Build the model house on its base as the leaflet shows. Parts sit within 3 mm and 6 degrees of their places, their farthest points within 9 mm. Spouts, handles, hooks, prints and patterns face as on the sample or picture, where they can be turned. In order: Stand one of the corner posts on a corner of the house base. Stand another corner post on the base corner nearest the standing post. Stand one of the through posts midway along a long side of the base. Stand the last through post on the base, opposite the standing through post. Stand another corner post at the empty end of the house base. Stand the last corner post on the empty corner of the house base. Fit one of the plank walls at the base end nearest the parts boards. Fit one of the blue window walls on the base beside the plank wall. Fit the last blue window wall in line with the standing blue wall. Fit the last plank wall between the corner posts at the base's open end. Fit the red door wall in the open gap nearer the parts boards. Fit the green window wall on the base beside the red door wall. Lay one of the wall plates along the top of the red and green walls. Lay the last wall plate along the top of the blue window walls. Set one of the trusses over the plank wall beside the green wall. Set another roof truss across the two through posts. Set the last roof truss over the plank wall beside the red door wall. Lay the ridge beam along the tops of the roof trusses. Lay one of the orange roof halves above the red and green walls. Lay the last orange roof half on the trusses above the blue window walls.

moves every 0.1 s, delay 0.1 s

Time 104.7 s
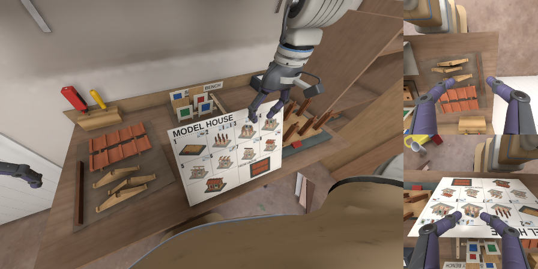C549 R548565320500600499407500464034t500475646i500526647e600493305 L409569270500600500407500463059t500538646i500462647e382496224 E479550

hold
E506500
E528500
E560500
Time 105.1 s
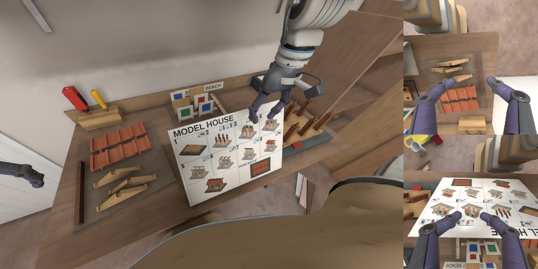C549 R549566319500600499406500465034t500475646i500526647e601494304 L410569271500600500407500464059t500538646i500462647e381496225 E479550

E595500
R500499499 E618500
E628500
E620500
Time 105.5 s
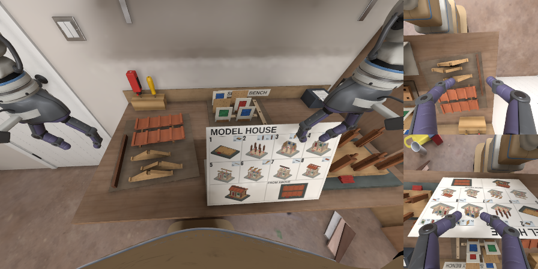C549 R580566296500600499400500503034t500475646i500526647e622493263 L433569304500600500400500502059t500538646i500462647e389496272 E502550

E595500
E558500
hold
hold
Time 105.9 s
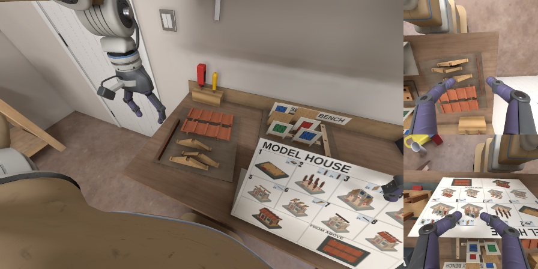C549 R599566263500600499409500541034t500475646i500526647e626494216 L466569325500600500408500540059t500538646i500462647e414496312 E524550

hold
hold
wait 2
L498503506501502500500t500494500i500506500e501499500
L497508515502504499500t500488500i500512500e500498499
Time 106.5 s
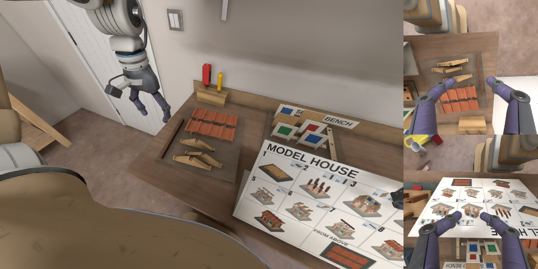C549 R600566261499600499410500543034t500475646i500526647e625494213 L468569326500600500409500542059t500538646i500462647e415496314 E525550

L496512522504508498500t500488500i500512500e497499498
L494515527506512497500t500487500i500513500e493504499
L493516531507515496500t500496499i500506499e490511503
L492517532507517495500t500487496i500519494e487516505
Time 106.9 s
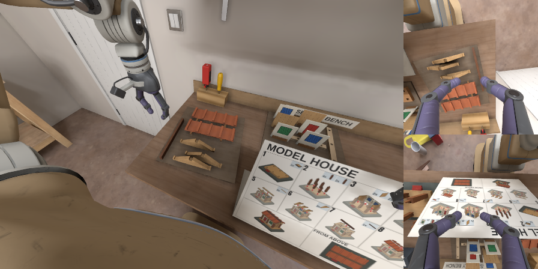C549 R600566261499600499410500543034t500475646i500526647e625494213 L466575335503600505414500552034t500525646i500474647e414496314 E525550

L492518534507517494500t500495499i500507498e485521506
L492518534507517494500t500486496i500519493e485524506
L492517533507516494500t500500501i500501501
L492516531506515494500t500505502i500493503
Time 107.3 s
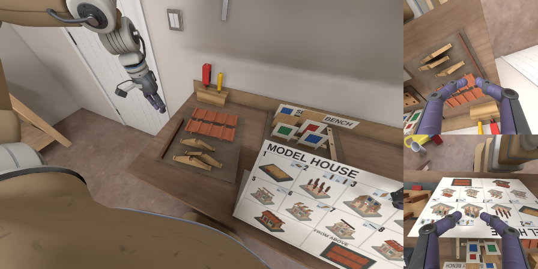C549 R600565261499600499410500543034t500475646i500526647e625493213 L464582350513598511430501571009t500514644i500488643e408504316 E525550

L492512524505512495500e489521504
L494508518504509496500
L497503509503505498500
hold
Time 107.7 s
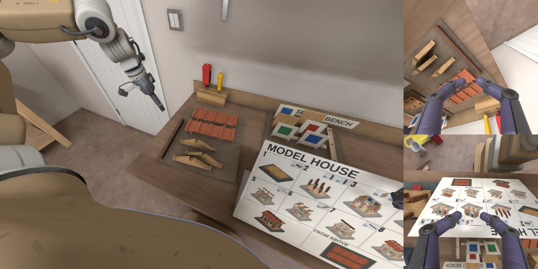C549 R600566261500600499410500543034t500475646i500526647e626494213 L461588361523596514444501583019t500519646i500482646e404513317 E525550

hold
hold
hold
hold
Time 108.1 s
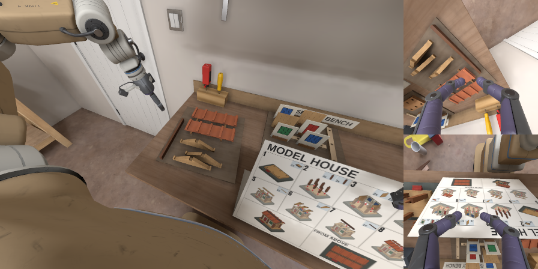C549 R600566261500600499410500543034t500475646i500526647e626494213 L461589362523596515445500584021t500519646i500482646e403513317 E525550

L501499498
hold
L501498498
hold
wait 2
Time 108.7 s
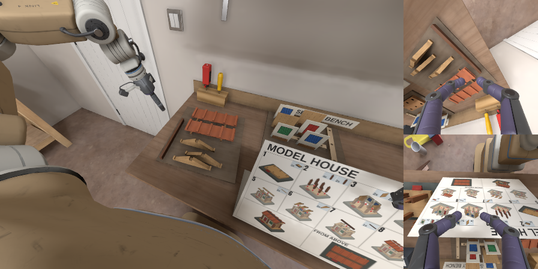C549 R600566261500600499410500543034t500475646i500526647e626494213 L461589362523596515445500584021t500519646i500482646e403513317 E525550

B501497497
B504489488
B508478476
B511467463
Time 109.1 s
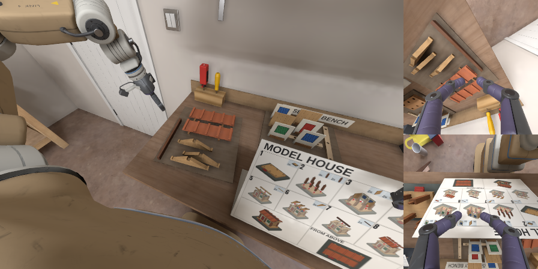C549 R601565261500600499410500543034t500475646i500526647e626493214 L462589362524596515445500584021t500519646i500482646e403513316 E525550

B514456452
B517448443
L500498498500500500500 B518442437
B519437431
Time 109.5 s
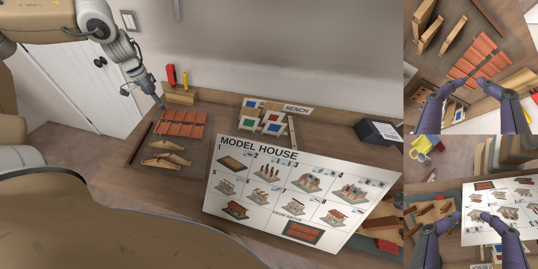C550 R601566260500600499410500543034t500475646i500526647e623494216 L462589362523596515445500584021t500519646i500482646e399513315 E525550

B519438432
B519439433
B518442437
B517449444
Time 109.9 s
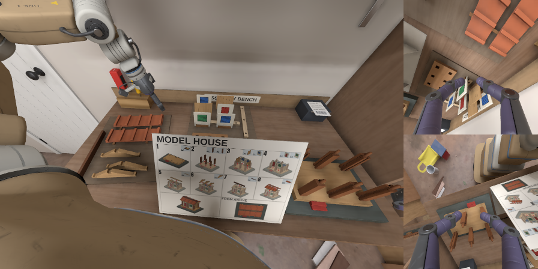C550 R600566260499600499410500543034t500475646i500526647e622494216 L461589362523596515445500584021t500519646i500482646e397513315 E525550

B514457452
B511467464
B507477475
B503491490
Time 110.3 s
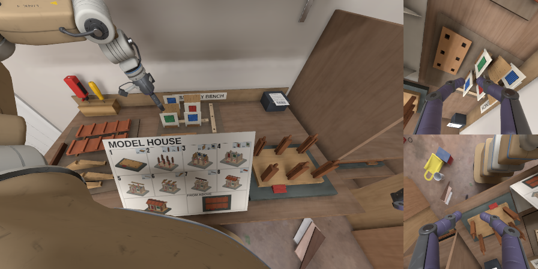C549 R599566260499600500410499543034t500475646i500526647e623494214 L460588362523596515445500584021t500519646i500482646e400513316 E525550

hold
hold
hold
hold
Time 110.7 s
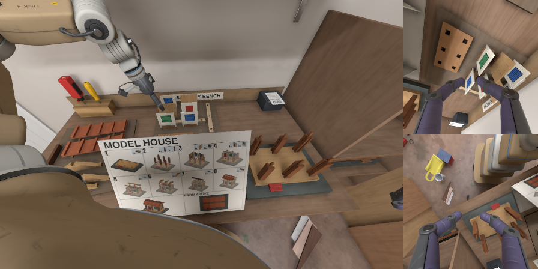C549 R600565261500600499410500543034t500475646i500526647e626493213 L461589362524596515445500584021t500519646i500482646e404513317 E525550

hold
hold
hold
L497503509501505498500
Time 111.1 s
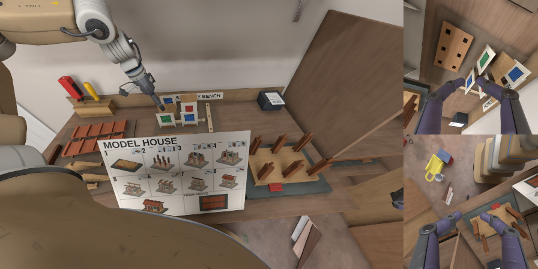C549 R600566261499600499410500543034t500475646i500526647e625494213 L461589362523596515445500584021t500519646i500482646e403513317 E525550

L496507521503511495500e499514505
L494512533504517492500e501520508
L492515540504521491500e509520512
L491516544504523490500
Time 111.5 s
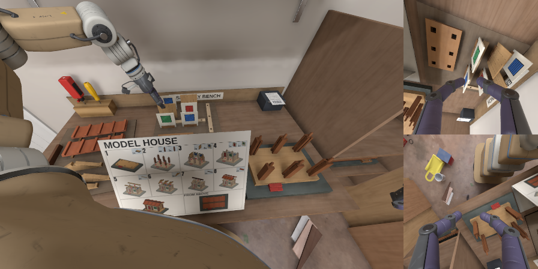C549 R600566261500600499410500543034t500475646i500526647e626494213 L460593373534593513461501592021t500519646i500482646e403518319 E525550

L491515543504521489500
L492513539504517491500
L495511531503511494500
L498510518
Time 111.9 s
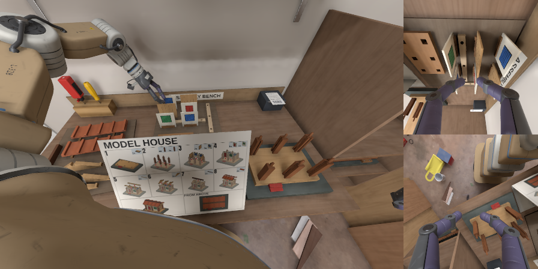C550 R600565261500600499410500543034t500475646i500526647e626493213 L456599390549587505489501599021t500519646i500482646e416525327 E525550

L499511506
L500507500501500500500
hold
hold
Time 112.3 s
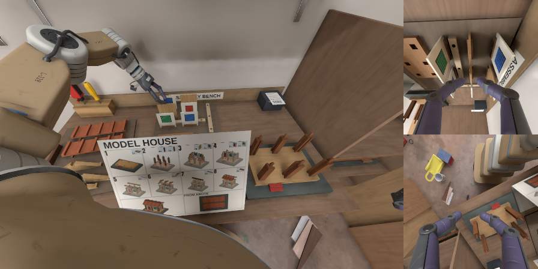C549 R600565260500600499410500543034t500475646i500526647e626493213 L456604393550586504491500600021t500519646i500482646e424530330 E525550

L500499498
L500500498
L501509498
L502519498500501501500
L501523498
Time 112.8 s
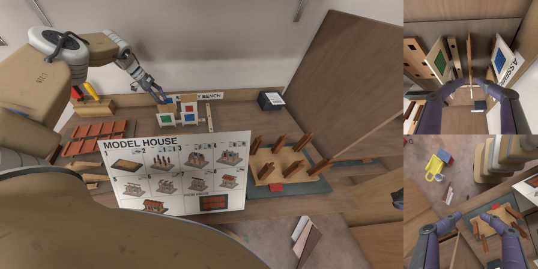C549 R600565260500600499410500543034t500475646i500526647e625493213 L456605393550587504491500600021t500519646i500482646e424531331 E525550

L500521498
L500512498
hold
hold
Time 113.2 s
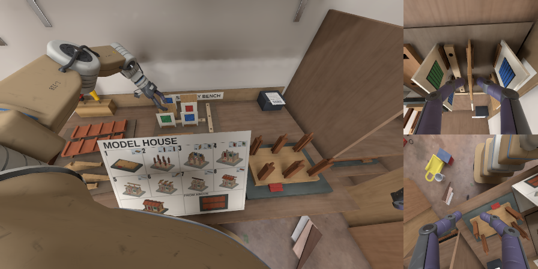C550 R600565260500600499410500543034t500475646i500526647e626493213 L456614393549587503492500600021t500519646i500482646e426537331 E525550

hold
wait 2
L501498497
hold
hold
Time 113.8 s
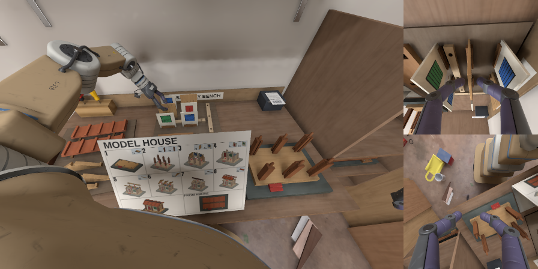C550 R600565260500600499410500543034t500475646i500526647e626493213 L456614393549587504492500600021t500519646i500482646e426537331 E525550

hold
Lt500496500i500504500
hold
Lt500496500
Lt500496500i500504500
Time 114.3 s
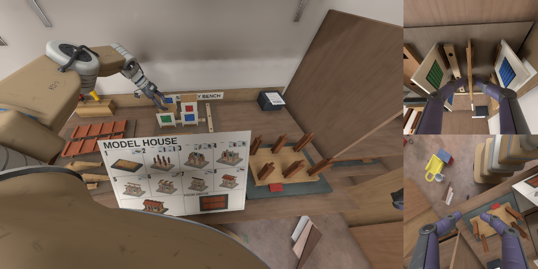C549 R600565260500600499410500543034t500475646i500526647e625493213 L456614393549587504492500600014t500516646i500484646e426537331 E525550

Lt500496500i500504500
Lt500496500i500504500
Lt500496500i500504500
Lt500496500i500504500
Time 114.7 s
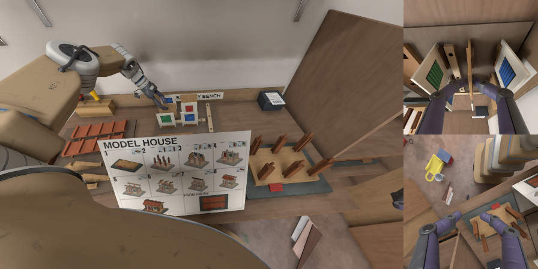C549 R600565260500600499410500543034t500475646i500526647e625493213 L456614393549587504492500600005t500511646i500489646e426537331 E525550

Lt500496500i500504500
Lt500497499i500505498
Lt500487493i500520489
Lt500478486i500533478
L500494498t500475483i500537474
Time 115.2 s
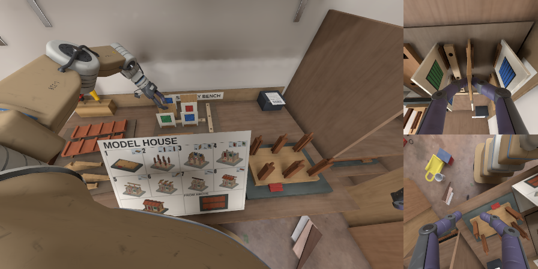C549 R600565260500600499410500543034t500475646i500526647e626493213 L456614393549587504492500600000t500507645i500492646e426537331 E525550

L500484498t500475485
L501473497501501500500t500476485
L502464496501503500500
L504456492500505500500
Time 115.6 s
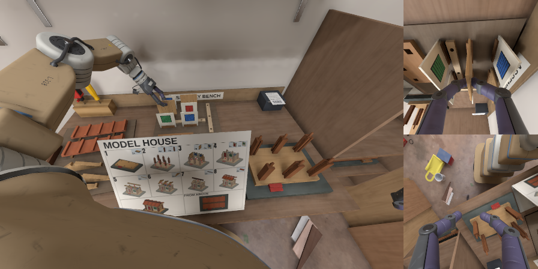C550 R600565260500600499410500543034t500475646i500526647e626493213 L457607393549587504493499600000t500506644i500492645e425533331 E525550

L509450487499507500500
L517450479500509500500
L526458469500510500500e497473493
L532471460499510500500e491484493
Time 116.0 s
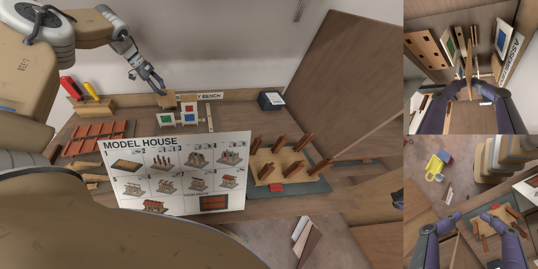C550 R600566260500600499410500543034t500475646i500526647e625493213 L461588387550587499504499600000t500506644i500492645e424520329 E525550

L535486457499509500500
L539494458499510500500
L544497460500510500500
L549499466499510500500
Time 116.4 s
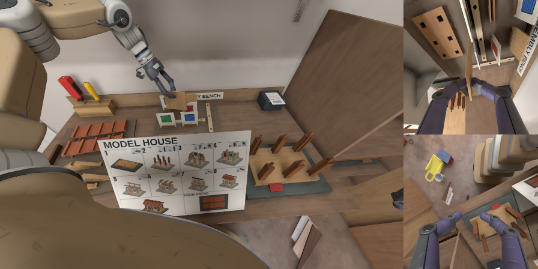C549 R600565260500600499410500543034t500475646i500526647e626493213 L477582371549587492518499598000t500506644i500492645e418516325 E525550

L552500474499509500500
L556500480499509500500
L556499485500509499500
L557499489500509499500
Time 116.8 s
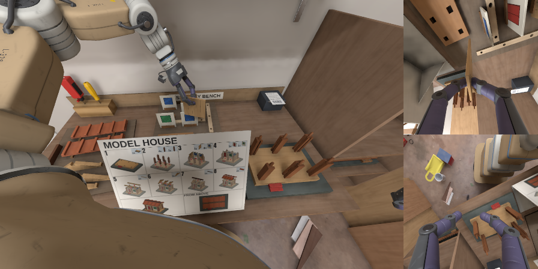C549 R600565261500600499410500543034t500475646i500526647e625493213 L499582361546587485531500595000t500506644i500492645e427516328 E525550

L556499492500509499500
L550499495501508499500
L538499497501506500500
L524498499501504500500
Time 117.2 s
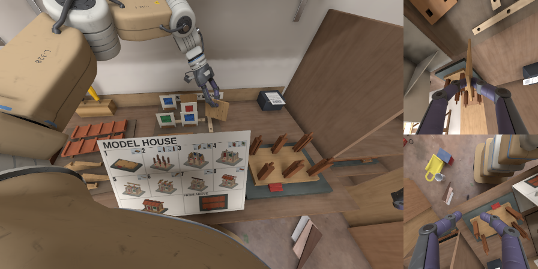C549 R600566260500600499410500543034t500475646i500526647e625493213 L521583358545587479542500591000t500506644i500492645e449516329 E525550

hold
L500498499500500499500
hold
L498499499
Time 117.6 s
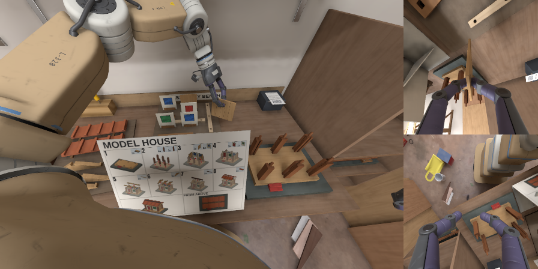C549 R600565260499600499410500543034t500475646i500526647e625493213 L525582358544587478544500590000t500506644i500492645e458516328 E525550

hold
B501497500
B504486499
B508471499
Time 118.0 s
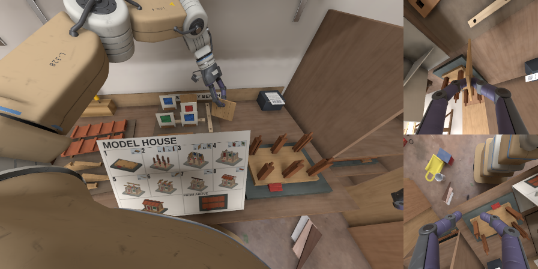C549 R600565260500600499410500543034t500475646i500526647e625493213 L526582358544587478544500590000t500506644i500492645e458516328 E525550

B512458499
B514450498
B515450498
B513455498
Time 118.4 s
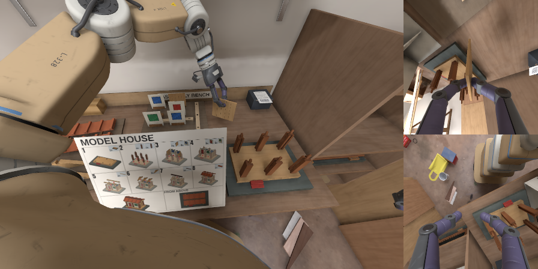C549 R600566260499600499410499543034t500475646i500526647e622494213 L526583358544587478544500590000t500506644i500492645e455516328 E525550

B510466499
B505483499
hold
hold
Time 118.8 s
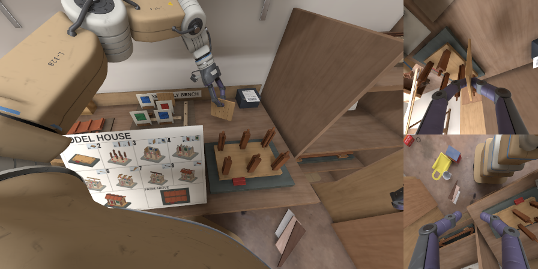C549 R599566261499600499410499543034t500475646i500526647e623493214 L524582359544587479544500590000t500506644i500492645e455516328 E525550

hold
hold
hold
hold
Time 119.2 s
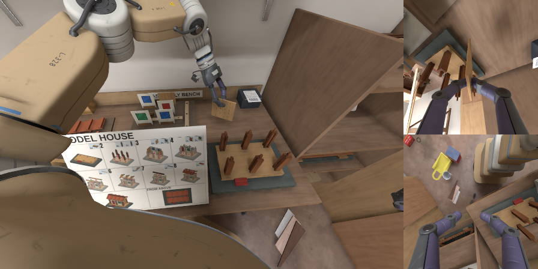C549 R600565260499600499410500543034t500475646i500526647e625493213 L526582358544587478544500590000t500506644i500492645e458516328 E525550

hold
hold
hold
hold
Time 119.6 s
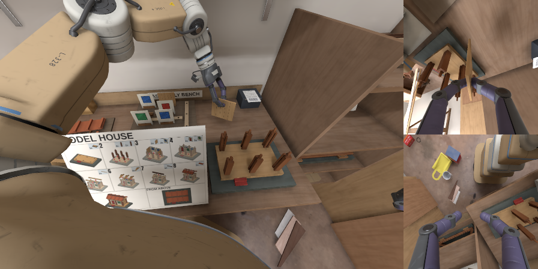C549 R600565260499600499410500543034t500475646i500526647e625493213 L526582358544587478544500590000t500506644i500492645e458516328 E525550

L503493488500508500500
L507488476500517500500
L510482465499525501500
L511477457499531501500
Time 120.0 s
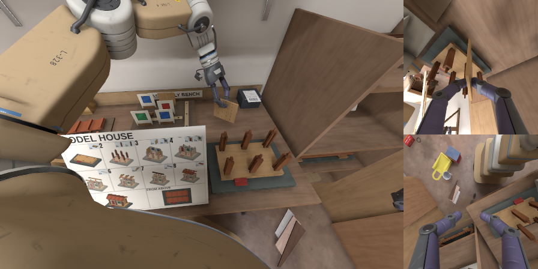C550 R600565260499600499410500543034t500475646i500526647e625493213 L528579352540587471558500581000t500506644i500492645e461514326 E525550

L508474455499534501500
L503473453499535502500
L497476455499533502500t500477486i500537474
L493481457499531501500
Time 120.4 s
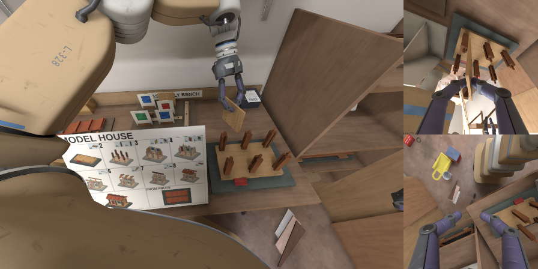C549 R600566260499600499410500543034t500475646i500526647e625493213 L530569333520588456590502544000t500506644i500492645e473505317 E525550

L492495464499527501500
L494508473499522501500
L496518485499513500500
L498521493500505500500
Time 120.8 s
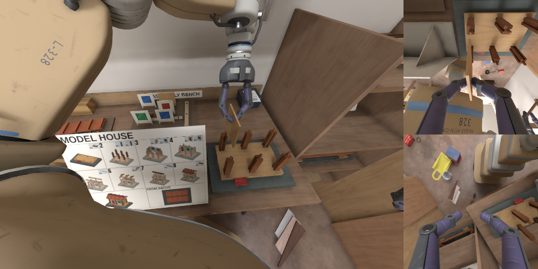C549 R600566261499600499410500543034t500475646i500526647e625493213 L528569320501587451600504509000t500506644i500492645e478499310 E525550

L498514498
hold
L498499499500500499500
hold
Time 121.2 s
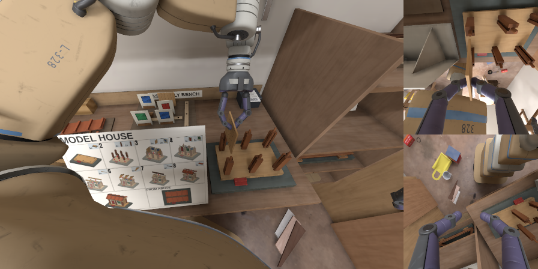C549 R600566260499600499410500543034t500475646i500526647e625493213 L528574319500587451600504507000t500506644i500492645e478501311 E525550

L498499499
L498504498500501500500
L498509498499502500500
L498512498
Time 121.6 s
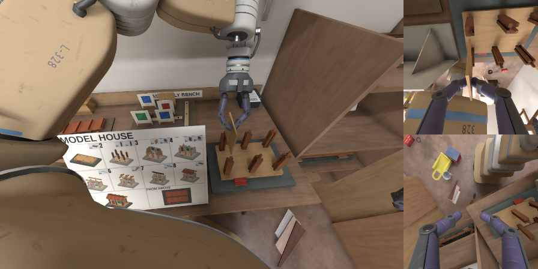C549 R600566261499600499410500543034t500475646i500526647e625493213 L528575319499587451600504506000t500506644i500492645e478501312 E525550

L498513499
L498512499
L498510499
L498506499
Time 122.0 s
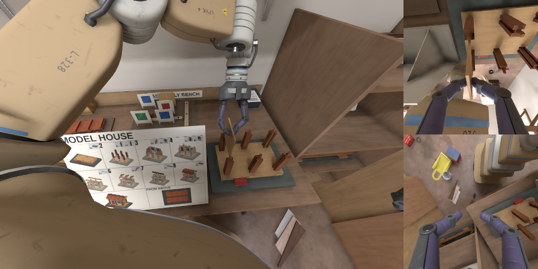C549 R600566260499600499410500543034t500475646i500526647e625493213 L527581319499587450600504505000t500506644i500492645e478505313 E525550

L499501499
hold
hold
hold
hold
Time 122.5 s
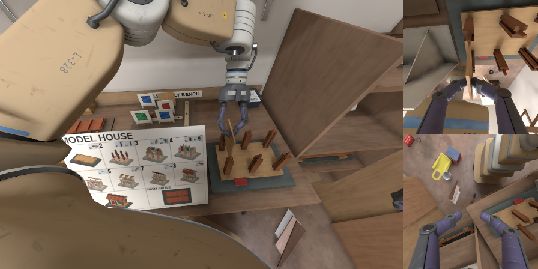C549 R600566260499600499410500543034t500475646i500526647e625493213 L528582319499587450600504505000t500506644i500492645e479505314 E525550

L497499500
L496500500
hold
L497499499
hold
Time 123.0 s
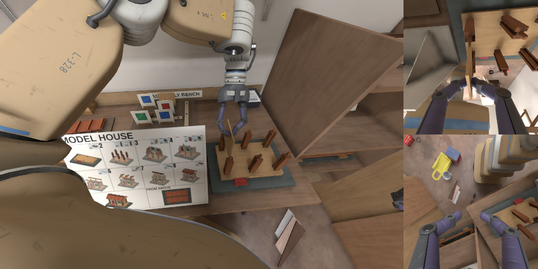C549 R600566260499600499410500543034t500475646i500526647e625493213 L527582319499587450600504505000t500506644i500492645e478505314 E525550

hold
L499508499
L499519499
L499525499501499501500
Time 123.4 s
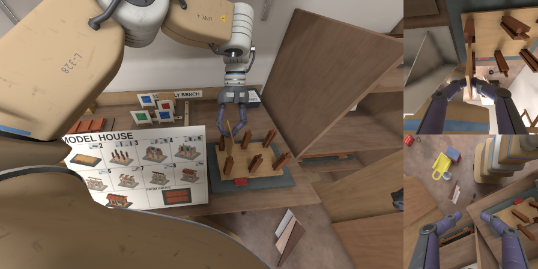C549 R600566261499600499410500543034t500475646i500526647e625493213 L527585319499587450600504505000t500506644i500492645e478506314 E525550

L499527499
L499528499
L499528499500499500500
L499524499
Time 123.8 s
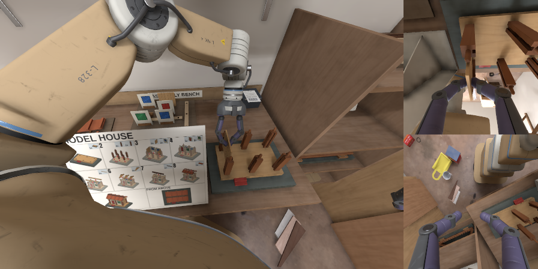C549 R600566260499600499410500543034t500475646i500526647e625493213 L527597319498587451600505506000t500506644i500492645e480513317 E525550

L498521499
L498515499
L498508499
L498503499
